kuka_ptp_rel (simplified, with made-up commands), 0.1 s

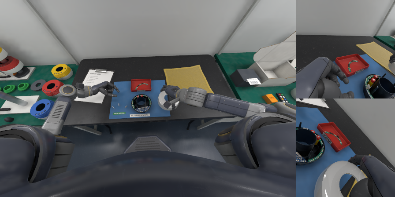R joints 68 68 -114 129 28 -62 55, 371 -137 830, 0 1 -100, 94 35 0, 96, tips 14 -21 118, 22 115 118, 5 116 119, -12 115 117, -27 106 101. L joints 86 43 -90 89 104 -65 -10, 429 182 835, -25 -78 -57, -95 31 -1, 8, tips 15 -31 125, 16 -64 126, 7 -43 74, -10 -40 66, -21 -39 59. Torso joints 529. Base. Head -3 62. Camera 97 -3 1371, 47 -2 -88, -5 -100 0

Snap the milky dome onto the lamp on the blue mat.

R: PTP_REL {A1 -2.87, A2 1.64, A3 3.02, A4 -0.10, A5 4.15, A6 0.08, A7 -2.32}
L: GRIP(8.1)
